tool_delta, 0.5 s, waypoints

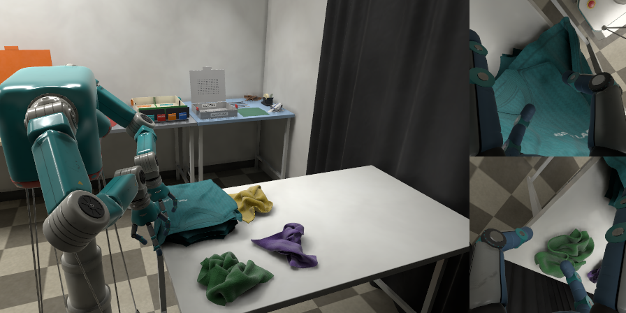R -227 645 885, 24 97 11, 90 -26 36, 50, tips 0 -32 123, 94 0 110, 0 32 123, -96 0 108. L -241 697 1104, 23 97 7, -90 24 -35, 50, tips 0 32 123, 90 0 114, 0 -32 123, -96 0 108. Base. Camera 1615, 1 39 92, 100 -3 0

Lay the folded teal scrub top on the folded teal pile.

R500500500500500500499t500500500i502500498m500500500r500500500 L492501546500500500499i504500496m500500500r500500501 B500500500
